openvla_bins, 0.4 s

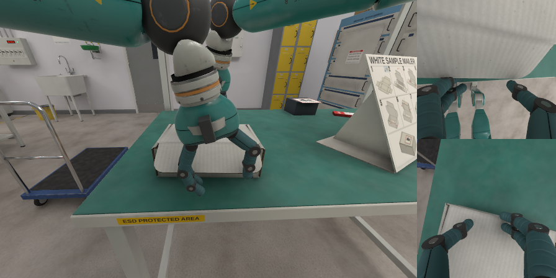R -14 -64 441, -21 70 68, 95 -1 30, 47, tips 0 -32 145, 12 31 147, -12 34 147. L 25 69 272, 25 83 49, 97 -25 -7, 72, tips 0 45 145, 12 -47 147, -12 -43 147. Base. Head 0 26. Camera 239, 0 -90 -43

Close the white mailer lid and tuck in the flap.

128 128 128 128 128 128 96 128 128 128 128 128 128 128 127 128 127 112 130 122 134 116 139 128 128 128 128 130 128 128 128 128 128 128 128 128 128
